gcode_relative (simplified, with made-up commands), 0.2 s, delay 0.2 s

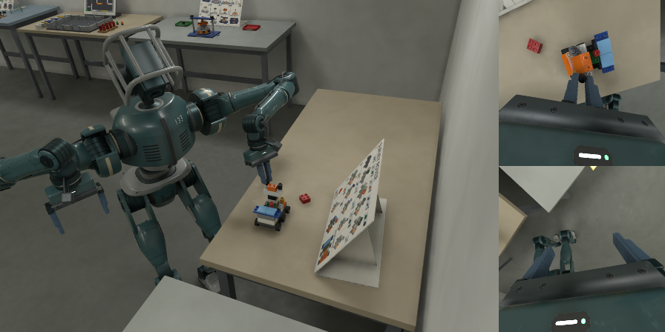R 370 -361 306, 0 0 -100, 0 -100 0, 110. L 393 231 157, 26 0 -97, 2 -100 0, 14. Base. Camera 1295 -411 996, -69 44 -58, 58 81 -7

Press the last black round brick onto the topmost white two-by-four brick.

T2 G91 G1 X-0.2 Y0.1 Z-2.3 A0.0 B0.0 C0.0 S0.3
